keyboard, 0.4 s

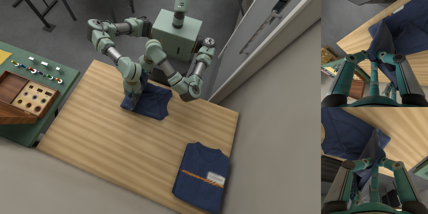R -134 791 367, -13 99 5, -93 -13 35, 3, tips 0 -12 144, 7 5 143, -6 5 143. L -82 790 510, -31 94 12, 88 33 -33, 4, tips 0 11 145, 8 -5 144, -8 -5 144. Base. Camera 1822, 4 94 33, 100 -4 0

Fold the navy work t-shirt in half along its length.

R> a57 r39 w22 k2 l4 x3 L> a58 r39 w22 k1 l3 x4
